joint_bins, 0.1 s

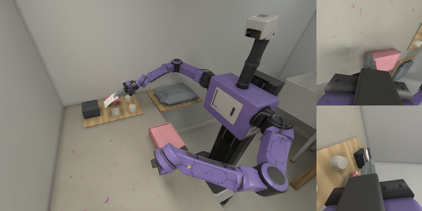R joints 104 75 71 99 -133 -31 -23, 683 -419 1000, 93 -1 -36, 36 0 93, 0. L joints 84 35 107 71 -42 -106 66, 603 132 954, -4 -46 -89, -6 -89 46, 0. Torso joints 678. Base. Camera 764 459 1562, -33 -72 -61, -92 39 3

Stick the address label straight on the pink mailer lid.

127 126 129 141 122 112 145 0 128 128 128 128 128 128 128 0 128 128 128 128
